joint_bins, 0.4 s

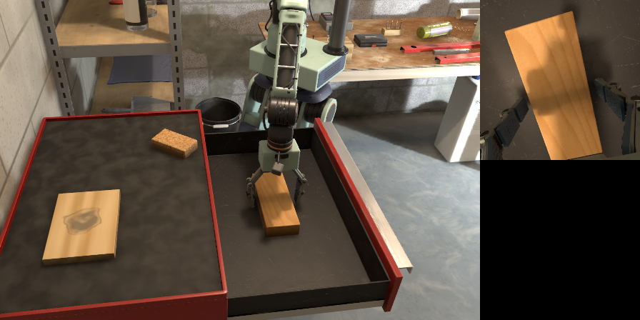R joints -32 52 -2 90 3 36 -17, 508 285 27, 3 2 -100, 71 -70 0, 115. Torso joints 414. Camera 1336 756 882, -65 -46 -60, -60 80 3

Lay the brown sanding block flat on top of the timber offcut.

128 116 128 130 127 138 129 213 128
